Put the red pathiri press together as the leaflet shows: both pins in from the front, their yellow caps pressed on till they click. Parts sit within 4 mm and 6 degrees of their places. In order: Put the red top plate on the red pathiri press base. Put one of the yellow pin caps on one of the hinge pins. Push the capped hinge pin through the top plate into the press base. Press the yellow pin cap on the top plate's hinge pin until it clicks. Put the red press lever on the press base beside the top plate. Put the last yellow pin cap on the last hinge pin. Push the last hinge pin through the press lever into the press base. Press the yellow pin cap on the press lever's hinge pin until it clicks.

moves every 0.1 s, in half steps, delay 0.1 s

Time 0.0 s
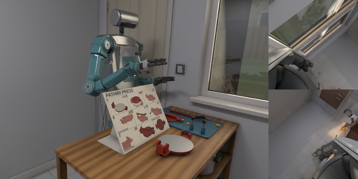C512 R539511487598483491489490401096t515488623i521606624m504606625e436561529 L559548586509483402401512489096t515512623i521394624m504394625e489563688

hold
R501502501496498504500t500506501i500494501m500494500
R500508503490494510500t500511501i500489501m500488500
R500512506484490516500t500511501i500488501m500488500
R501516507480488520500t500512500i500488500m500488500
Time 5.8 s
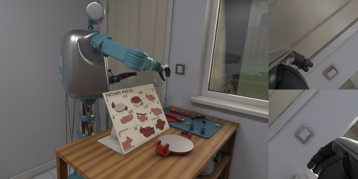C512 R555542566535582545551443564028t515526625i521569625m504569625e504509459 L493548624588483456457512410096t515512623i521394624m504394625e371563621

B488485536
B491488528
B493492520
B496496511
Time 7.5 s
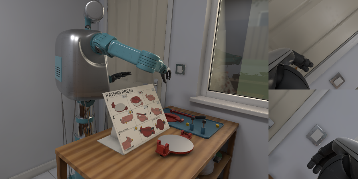C512 R560549576525586544547449572028t515526625i521569625m504569625e519512467 L484548624593483466468511406096t515512623i521394624m504394625e362563604

R556582509481506517500
R551592501478506520500
R536598489476508521500
R520600480476508521500
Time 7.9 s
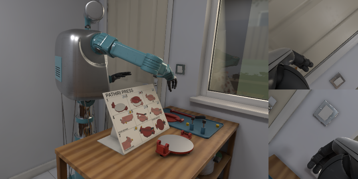C512 R572566577516594531555466576028t515526625i521569625m504569625e524515478 L484548624593483466468511406096t515512623i521394624m504394625e362563604

R501600468476506519500e507512528
R486594463479506518500e502512518
R476578460481506517500
R469562461485506514500
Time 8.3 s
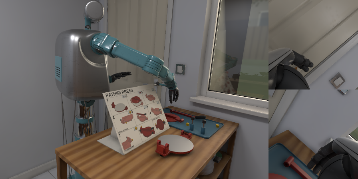C512 R572587571503599514562487577028t515526625i521569625m504569625e525518485 L484548624593483466468511406096t515512623i521394624m504394625e362563604

R471548468488504509500
R476534477494502506500
R486520486496500505500
hold
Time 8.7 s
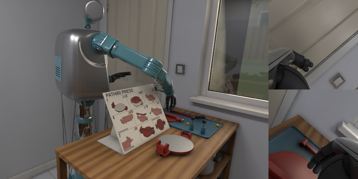C512 R566598564495600506565499576028t515526625i521569625m504569625e524520483 L484548624593483466468511406096t515512623i521394624m504394625e362563604

hold
hold
R502510501
R502524501
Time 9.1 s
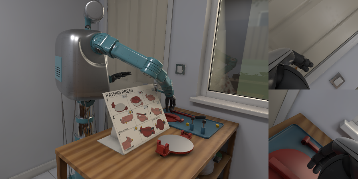C512 R566599563494600505565500576028t515526625i521569625m504569625e524520483 L484548624593483466468511406096t515512623i521394624m504394625e362563604

R500534500498502499500
R500534500
R502530501
R500526500
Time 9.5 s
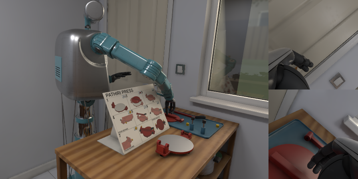C512 R566606563494600504565500576028t515526625i521569625m504569625e523523486 L484548624593483466468511406096t515512623i521394624m504394625e362563604

R500520500
R502516501
R500510500
R499506497m500501501
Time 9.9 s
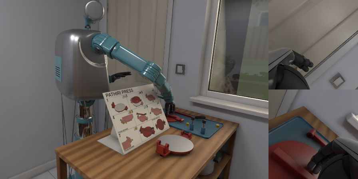C512 R566609563495600504565500576028t515525625i521568625m504567624e523526488 L484548624593483466468511406096t515512623i521394624m504394625e362563604

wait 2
R499510496t500506500i500495500m500497501
R498514495m500496501
Ri500494500
Rt500501499i500494500m500495500
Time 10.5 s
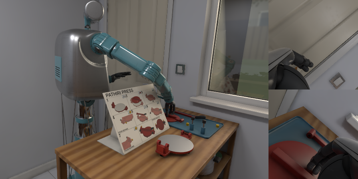C512 R566609563495600505565500576024t515527625i521565626m504565625e523526488 L483548624593483466468512406096t515512623i521394624m504394625e362563604

R499516496i500494500m500495500
Ri500494500
Rt500501500i500494500m500496501
Rt500501500i500494500m500496501
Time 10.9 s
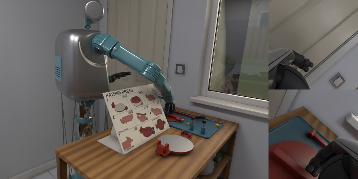C512 R566609564495600505565499576018t515526624i521559626m504560625e523526488 L484548624593483466468512406096t515512623i521394624m504394625e362563604

Ri500493499m500496500
Rm500495500
Rm500496500
R496512492i500499500m500496501 L501498503
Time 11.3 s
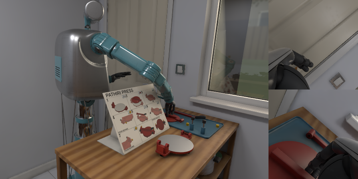C512 R567609563495600505565499576013t516526624i521553626m504554625e523526488 L484548624593483466468512406096t515512623i521394624m504394625e362563604

R496502492t500510498i499494498m500500499 L496486511
R496486492t501520495i499488495m500498498 L490472522
R498466495t502526491i498482491m500494496 L484458533
R499444502 L480450539
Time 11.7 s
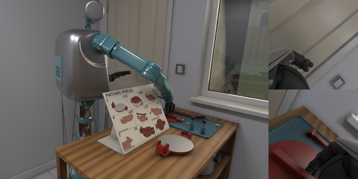C512 R566609562495600504565501576010t515528624i521553626m504554625e523525487 L483545626593483466468511406096t515512623i521394624m504394625e362563603

R493428513t503525491i497482492m501491496 L473448552
R486418522500498500500 L470450561
R473416535500496500500e511468493 L468466565
R462416548500494500500e513472505 L469484563
